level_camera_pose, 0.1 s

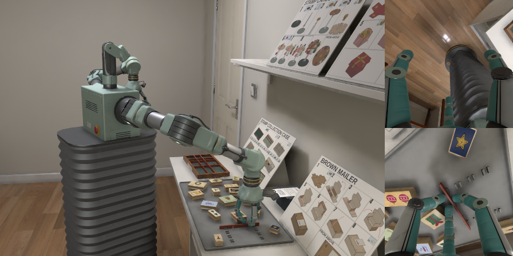R 224 661 1177, 0 100 0, -75 0 -66, 18, tips 0 -17 146, 15 8 146, -14 8 146. L -335 393 2014, 0 100 0, 100 0 -8, 142, tips 0 82 147, 71 -41 147, -71 -41 147. Base. Camera 1507, 0 25 97, 100 -2 0
R556665544500600500425500434018t500500500i500500500m500500500 L416598753500600500600500492142t500500500i500500500m500500500 B500500500

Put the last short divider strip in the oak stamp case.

R556667545500600500425500434018m499500500
